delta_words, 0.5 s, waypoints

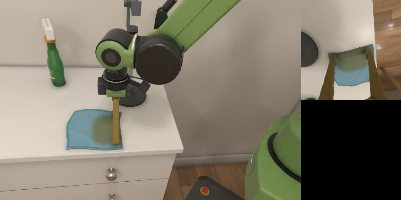R -57 478 447, 0 100 0, 13 0 -99, 96. Camera 491, 7 63 77, 99 -10 0

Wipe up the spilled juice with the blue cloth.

R right 29 down 3 away 5 tipaway 0
